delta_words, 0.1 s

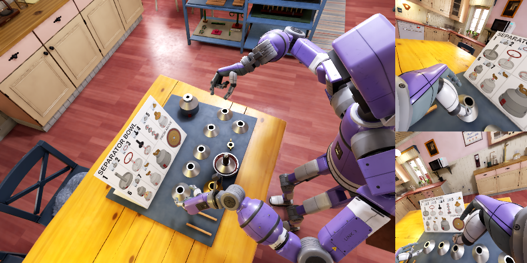R 31 647 592, -38 62 -69, -88 0 48, 26, tips 15 18 124, 15 75 126, 7 44 74, -10 40 66. L -125 865 272, -50 64 58, 76 0 65, 38, tips 15 -10 124, 15 -83 125, 6 -44 74, -10 -40 66. Base. Camera 1874, -7 84 55, 100 8 0

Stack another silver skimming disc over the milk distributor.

R right 0 open 1t500500500m500500499r500500499 L left 6 down 12 away 8 close 7t500495500i500505500m500500500r500500499
